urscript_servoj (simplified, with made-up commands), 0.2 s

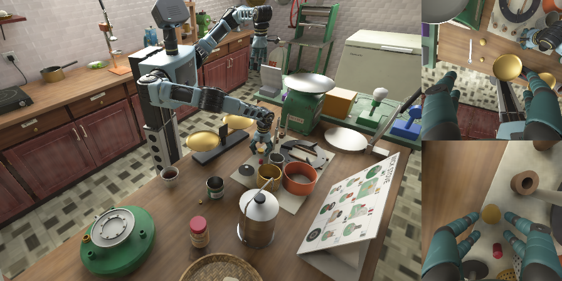R joints 89 2 -125 60 109 -60 48, 528 -26 33, 0 0 -100, 100 10 -1, 41, tips 19 -29 131, 19 29 131, -19 29 131, -19 -29 131. L joints 141 41 -115 97 -53 97 -40, 435 185 418, 0 0 -100, 0 -100 0, 112, tips 19 66 131, 19 -66 131, -19 -66 131, -19 66 131. Torso joints 754. Base. Camera 676 -944 815, -34 72 -61, 92 39 -5
right: servoj([1.5582, 0.0373, -2.1851, 1.0504, 1.8972, -1.0416, 0.8303])
right: rq_move(161)
right: set_thumb([0.019, -0.029, 0.131])
right: set_index([0.019, 0.029, 0.131])
right: set_middle([-0.019, 0.029, 0.131])
right: set_ring([-0.019, -0.029, 0.131])
left: servoj([2.4538, 0.7233, -2.0018, 1.6945, -0.9231, 1.6963, -0.7020])
left: rq_move(0)
left: set_thumb([0.019, 0.066, 0.131])
left: set_index([0.019, -0.066, 0.131])
left: set_middle([-0.019, -0.066, 0.131])
left: set_ring([-0.019, 0.066, 0.131])
set_torso([0.754])
set_base([0.000, 0.000, 0.0000])

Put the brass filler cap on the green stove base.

right: servoj([1.5417, 0.0336, -2.1882, 1.0385, 1.8890, -1.0311, 0.8279])
right: rq_move(193)
right: set_thumb([0.019, -0.024, 0.131])
right: set_index([0.019, 0.021, 0.131])
right: set_middle([-0.019, 0.021, 0.131])
right: set_ring([-0.019, -0.021, 0.131])
set_base([0.000, 0.000, -0.0001])
